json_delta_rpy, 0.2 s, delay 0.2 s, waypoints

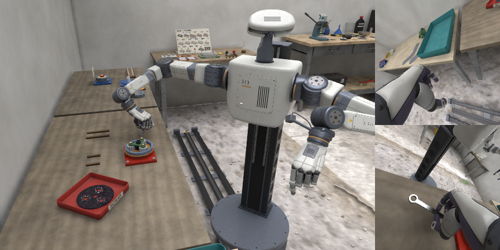R 249 -533 37, 0 1 -100, -33 94 1, 2, tips 18 34 106, 19 57 108, 6 45 64, -10 43 57, -22 41 52. L 497 272 163, 0 0 -100, -99 17 0, 32, tips 15 -14 124, 15 -79 126, 6 -43 74, -9 -40 66, -21 -39 60. Base. Camera 1263 345 705, -77 -47 -44, -52 86 -1

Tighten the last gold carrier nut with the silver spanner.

{"right": {"position": {"x": 12.0, "y": -19.0, "z": 0.5}, "rotation": {"roll": -0.4, "pitch": -0.3, "yaw": 14.5}, "grip": 0.01, "thumb": {"thumb_x": 0.8, "thumb_y": 3.1, "thumb_z": -1.4}, "index": {"index_x": 0.2, "index_y": -3.2, "index_z": -1.5}, "middle": {"middle_x": 0.0, "middle_y": 0.1, "middle_z": 0.0}, "ring": {"ring_x": -0.1, "ring_y": 0.2, "ring_z": -0.1}, "little": {"little_x": 0.5, "little_y": -0.9, "little_z": 0.6}}, "left": {"position": {"x": 0.1, "y": 0.8, "z": -0.5}, "rotation": {"roll": -0.2, "pitch": 0.1, "yaw": 0.0}, "thumb": {"thumb_x": 0.2, "thumb_y": 0.5, "thumb_z": 0.5}, "index": {"index_x": -0.1, "index_y": -0.2, "index_z": 0.0}, "middle": {"middle_x": 0.0, "middle_y": -0.1, "middle_z": 0.0}, "ring": {"ring_x": 0.0, "ring_y": -0.1, "ring_z": 0.0}, "little": {"little_x": 0.2, "little_y": 0.0, "little_z": 0.1}}, "base": {"forward": -0.1, "left": 0.1, "turn_left": 0.0}}
